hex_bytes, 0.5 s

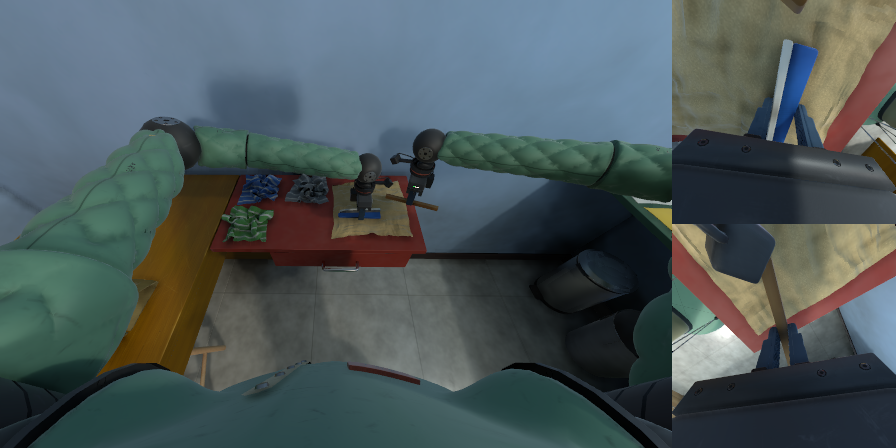R 255 561 542, 0 100 -1, 35 0 94, 13. L 92 642 551, -1 100 0, 0 0 -100, 32. Base. Head 0 52. Camera 1433, 0 79 61, 100 0 0

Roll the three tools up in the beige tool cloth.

800800800800800800ECF99F71881F7F68167E2BE2800800800800800
